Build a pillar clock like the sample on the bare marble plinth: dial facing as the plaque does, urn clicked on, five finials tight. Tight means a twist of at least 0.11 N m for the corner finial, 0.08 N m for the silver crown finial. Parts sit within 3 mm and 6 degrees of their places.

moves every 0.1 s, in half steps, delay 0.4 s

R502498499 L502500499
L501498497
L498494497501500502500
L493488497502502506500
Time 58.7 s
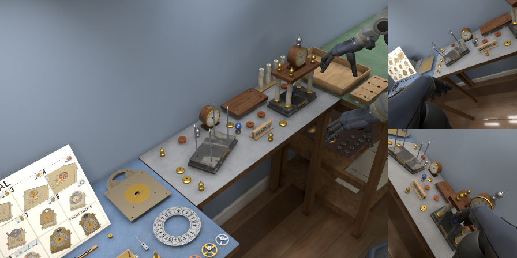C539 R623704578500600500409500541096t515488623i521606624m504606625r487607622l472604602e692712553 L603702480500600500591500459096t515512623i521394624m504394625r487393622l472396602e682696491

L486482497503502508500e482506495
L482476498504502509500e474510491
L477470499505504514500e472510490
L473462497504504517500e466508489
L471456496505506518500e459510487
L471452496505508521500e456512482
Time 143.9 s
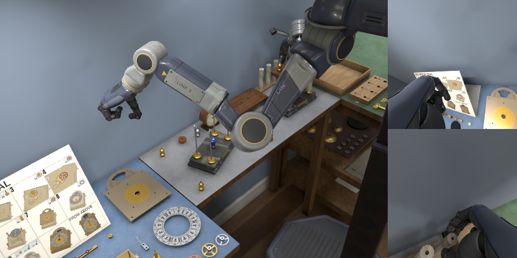C539 R589738668483599502516500599028t515525625i524569625m506569625r490540566l479539559e663661614 L437666474500600500599500487025t516481607i516426608m506457574r490460566l479461560e523651434

Rt500504500i500495500m500495500
Rt500504499i500498500m500498500
Rt501516495i499493498m500493497r500500498l500500499
R501496499t503527488i498488495m500488494r500500497l500500497
R501486499t503527489i498487495
R503472500t502525490m499487495r500500497l501500497
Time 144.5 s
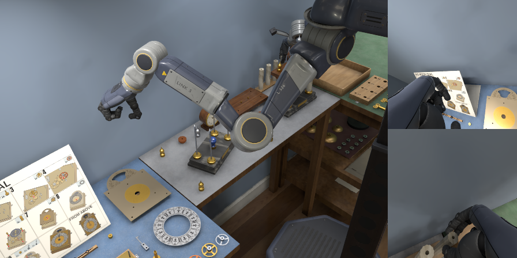C539 R589738668483599502516500599017t515531625i524563626m506563626r490540566l479539559e663661614 L437666474500600500599500487025t516481607i516426608m506457574r490460566l479461560e523651434

R504464496t502525490i497487496m499486494r500500497
R505460488500496500500t502524490l501501498e516482506
R510452471499490499500t502522491i498489496m500488494r500500497l500501498e530474503
R514444453499486499500t502521492i498489496m500489495l500500498e538472497
R502436439499482499500t502519493i498490496r500501497l500500498e534472499
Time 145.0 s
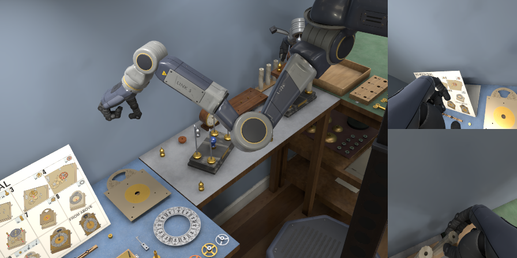C539 R589736668483599502516500599013t516534624i524562625m506563625r490540563l479539556e664660615 L437666474500600500599500487025t516481607i516426608m506457574r490460566l479461560e523651434

R483432430497478497500t502518494i498491497m499490496l500501498e519474506
R461436427497478497500r500501498e496482516
R445442430497480500500r500501498l500501499e476488524
R433450431497480500500e459492530
R432456432499480501500t501518494i499491497m500491496r500501499l500501499e449496529
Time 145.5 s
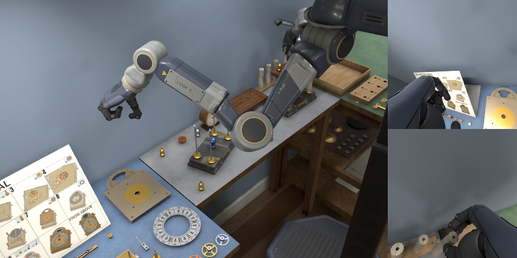C539 R590722659484599500506501600013t515534624i524562625m506562625r490540559l479540553e673653614 L437666474500600500599500487025t516481607i516426608m506457574r490460566l479461560e523651434

R433462428499482501500t501517494r500502499e440502527
R436464422500482500500e435506524
R440470418500482500500i498492497e430508520
R443474415500482503500e428510513
R447478410500482503500e424510509
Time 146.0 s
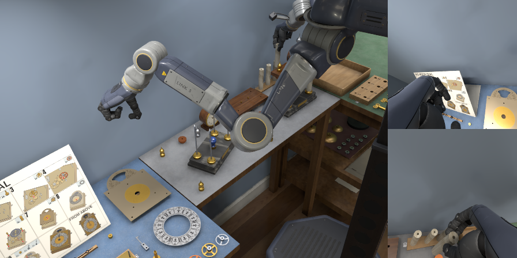C539 R575707639485599496486502599013t515534624i524562625m505562625r490542556l478542551e666650620 L437666474500600500599500487025t516481607i516426608m506457574r490460566l479461560e523651435

R449480410501482501500e420510505
R451480409500484500500t501519493i498491497e412510501
R452480407499484501500e411510494
R452480407500482503500e410506488
R451480409501482501500m500490496e407502483
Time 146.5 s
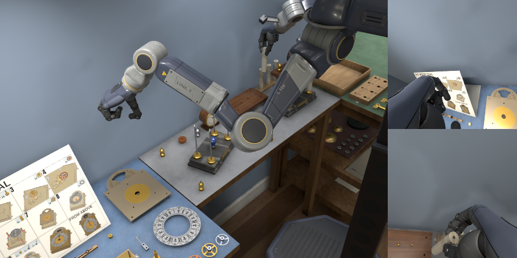C539 R558699616485599493470502595013t515534624i524562625m506562625r490543556l478542551e647652625 L437666474500600500599500487025t516481607i516426608m506457574r490460566l479461560e523651434

R452480410500482500500i499490497e406500476
R452478410499482501500e408496470
R449478410500482503500e409492466
R448480412501482501500e412488460
R448482412499482501500e419486455
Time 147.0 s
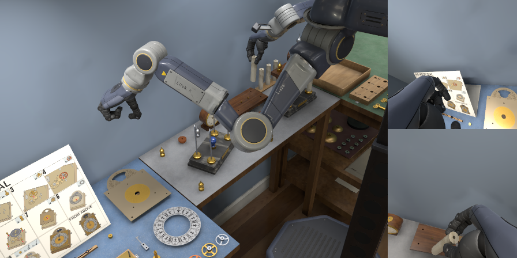C539 R544693591486599492454501589013t515534624i523562625m505562625r490543556l478542551e621654623 L437666474500600500599500487025t516481607i516426608m506457574r490460566l479461560e523651434

R448482412499482501500t501518494i498492498e424484449
R448486412499482501500e428484445
R448490412499482501500t501517494m500491496e434484442
R447492410500482503500t501516494e439482439
R445494412500482503500t501515495i499492497m500492496e445480436
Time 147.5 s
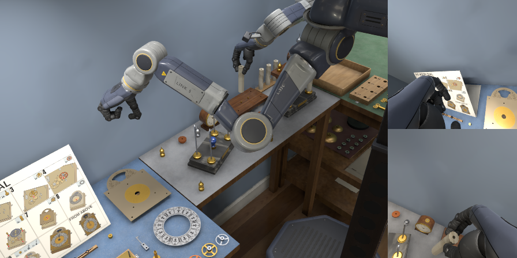C539 R529688566487599490440500580013t515534624i524561625m506562625r490543556l478542551e597652612 L437666474500600500599500487025t516481607i516426608m506457574r490460566l479461560e523651434

R445498412499482501500e451480436
R445502415499482501500e456482433
R447504422499482501500t501517494m500491496e463484434
R452508431499484501500t501518493i498491497e472486439
R467514450500488503500t501519493m500490496
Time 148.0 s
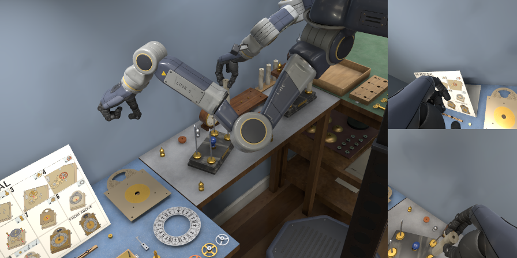C539 R513686541489599488427500569013t515534624i524562625m506562625r490543556l478542551e578647596 L437666474500600500599500487025t516481607i516426608m506457574r490460566l479461560e523651434

R482516472500494503500
R494510492t502520493i499490497m500489496
R500502500
hold
Rt502519493i498491497
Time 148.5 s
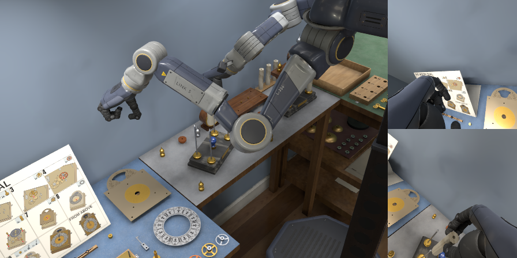C539 R499689520491599486418500557013t515534624i524561625m506562625r490543556l478542551e569643579 L437666474500600501599500487025t516481607i516426608m506457574r490460566l479461560e523651434

hold
Rt502517494i498492497m500491496
R506500500
R509504502503500500500t501516495
R509508502
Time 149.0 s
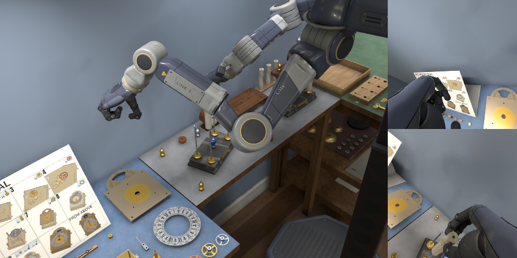C539 R498690519490598486417500556013t515534624i524561625m506562625r490543556l478542551e569644577 L437666474500600500599500487025t516481607i516426608m506457574r490460566l479461560e523651434

R506508500
R503506500t502518494
R504506501
R504506501
hold
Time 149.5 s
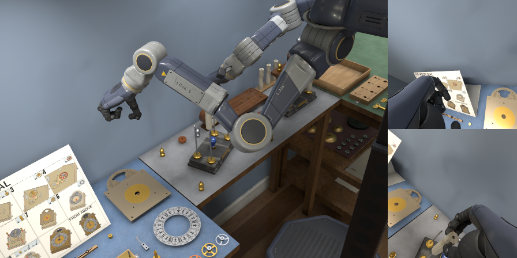C539 R498691519491599487417500556013t515533624i524561625m506562625r490543556l478542551e569644577 L437666474500600501599500487025t516481607i516426608m506457574r490460566l479461560e523651434

hold
R504496501
R504486501
R501486501
hold
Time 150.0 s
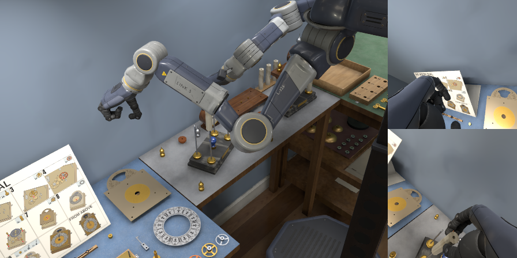C539 R498693519490599487417499556013t515533624i524561625m506562625r490543556l478542551e570645577 L437666474500600501599500487025t516481607i516426608m506457574r490460566l479461560e523651434

L506496500
hold
hold
hold
R504500501501500499500
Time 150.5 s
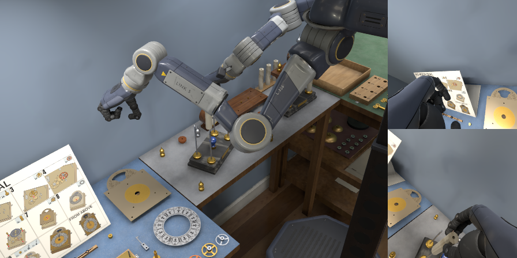C539 R498691519491599487417500556013t515533624i524561625m506562625r490543556l478542551e569644577 L437666474500600501599500487025t516481607i516426608m506457574r490460566l479461560e523651435

R504502501
R506504500
R506506500
R504508501
R503508503
hold
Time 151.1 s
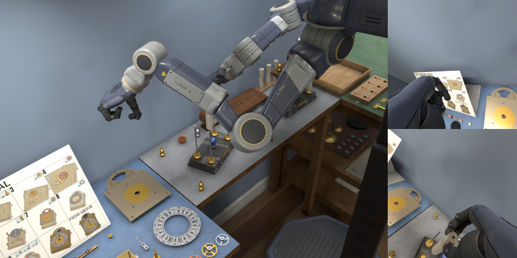C539 R498691519491599487417500556013t515533624i524561625m506562625r490543556l478542551e569644577 L437666474500600501599500487025t516481607i516426608m506457574r490460566l479461560e523651434

hold
hold
hold
hold
hold
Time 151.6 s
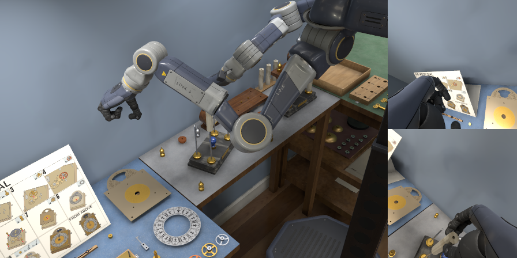C539 R499693519491599487417500556013t515533624i524561625m506562625r490543556l478542551e570645577 L437666474500600501599500487025t516481607i516426608m506457574r490460566l479461560e523651434

R504496501
hold
R504498501
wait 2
R504500501
R504502504
R504506504
R504510501e499498499
R503510497503500500500
R503508494
R501504496503500500500
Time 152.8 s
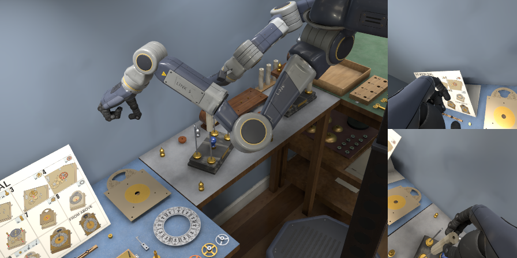C539 R499694520491599487417500556013t515533624i524561625m506562625r490543556l478542551e570645577 L437666474500600501599500487025t516481607i516426608m506457574r490460566l479461560e523651434

hold
hold
R504498501
hold
R504506498
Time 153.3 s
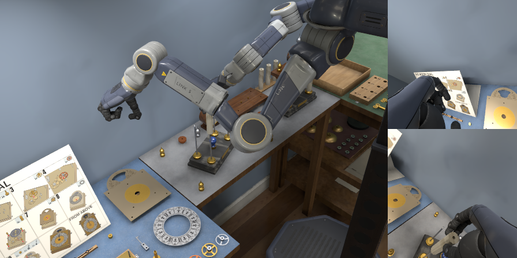C539 R499697519492599489417499556013t515533624i524561625m506562625r490543556l478542551e569645576 L437666474500600501599500487025t516481607i516426608m506457574r490460566l479461560e523651434

R504514496503500500500
R503522497
R503530500
R504540501
R504548501
R504558501e507516487
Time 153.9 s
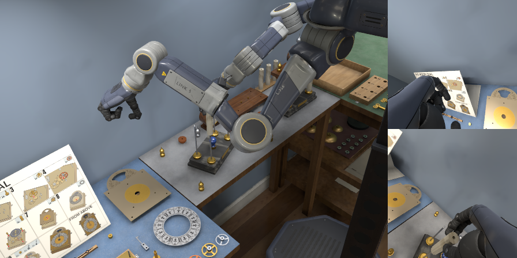C539 R499698519492599490417499556013t515533624i524561625m506562625r490543556l478542551e569646574 L437666474500600500599500487025t516481607i516426608m506457574r490460566l479461560e523651434

R503562500e506516484
R503562500e508520483
R503558500e508520480
R504548501e508516483
R504536501e505510486
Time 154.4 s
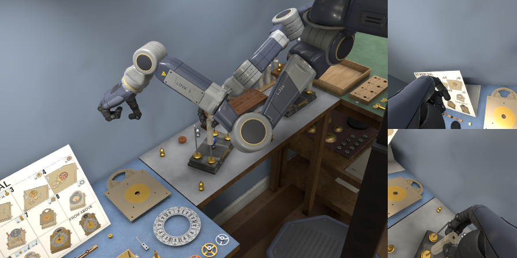C539 R499711519492599491417499556013t515533624i524561625m506562625r490543556l478542551e571650572 L437666474500600501599500487025t516481607i516426608m506457574r490460566l479461560e523651434

R504524501
R503514500
R503506500
hold
R504498501
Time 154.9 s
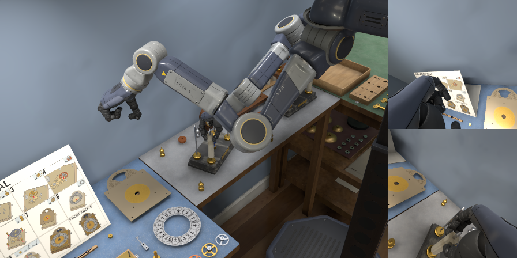C539 R499726519492599491417499556013t515533624i524561625m506562625r490543556l478542551e573655568 L437666474500600501599500487025t516481607i516426608m506457574r490460566l479461560e523651434

Rt503518494i498493498m499491496
Rt502514496i499495499m499493497
Rt501505499i500498499m500498499
Rt499499500i500500499m501501500
Rt499498500i500502500m501502500
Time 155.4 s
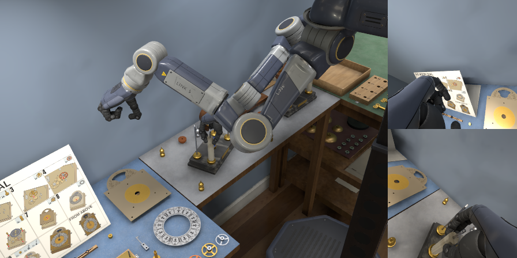C539 R499728518492599491417498556013t515533624i524561625m506562625r490543556l478542551e574656567 L437666474500600501599500487025t516481607i516426608m506457574r490460566l479461560e523651434

Rt499497500i500503500m500503500
Rt500496500i500504500m500504500
Rt500494500i500505500m500505500r500498504l500498503
Rt500495500m500503500l501497505
Rr500498507l500499503
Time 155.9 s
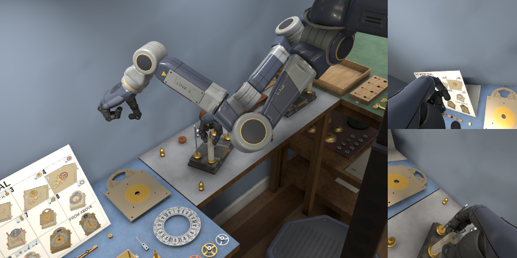C539 R499728518492599491417498556017t516531625i524563625m507564625r490543556l478542551e574656567 L437666474500600501599500487025t516481607i516426608m506457574r490460566l479461560e523651434

Rr500499504l501499505
R503498500r500500504
Rr500500502l501499504
R503496500i499500500r500500502l500500502
R504484501r500500502
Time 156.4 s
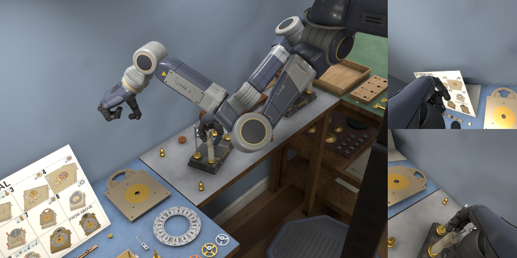C539 R499728518492599491417498556029t515525625i524569625m506569625r490541560l478540555e574656567 L437666474500600501599500487025t516481607i516426608m506457574r490460566l479461560e523651434

R504474501
R503468503r500499501
R505464507
R512462525500502500500
R523462546497506500500
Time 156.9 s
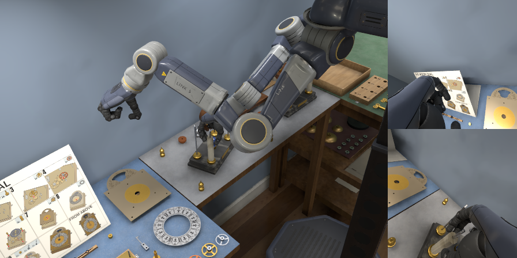C539 R499727518492599491417498556029t515525625i524569625m506569625r490541565l479539559e574656568 L437666474500600501599500487025t516481607i516426608m506457574r490460566l479461560e523651434

R534462566497510500500e517498570
R542462582497512500500e526500578
R546464589497514500500e536504579
R549468588499514499500e543506575
R552474588499514499500e548506572
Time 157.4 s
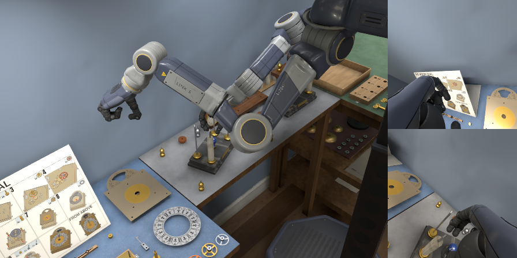C539 R501717524491599490418499558029t515525625i523569625m506569625r490540566l479539559e575655576 L437666474500600501599500487025t516481607i516426608m506457574r490460566l479461560e523651434

R555480588499514499500e557506568
R556488590497514500500e565508565
R556494592497514500500e570508559
R555500591499514499500e575508555
R555506591499512499500e578506548
